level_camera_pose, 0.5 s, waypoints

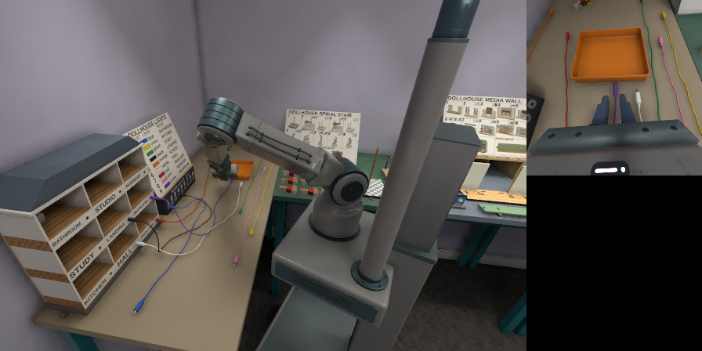R -153 567 1004, 5 72 69, 100 0 -8, 19. Base. Camera 1426, 1 49 87, 100 -2 0
R462642501505572569600500492019 B500500500

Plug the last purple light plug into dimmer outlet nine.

R463650510504572570600500494019
